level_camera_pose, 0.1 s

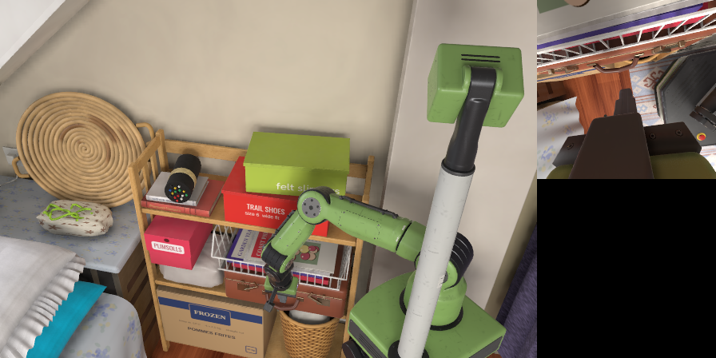R 47 1238 1087, 8 94 33, 97 0 -25, 0. Camera 1819, 0 58 81, 100 0 0
R512810522508594533597500475000

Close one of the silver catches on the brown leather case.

R513811522509593535597500475000
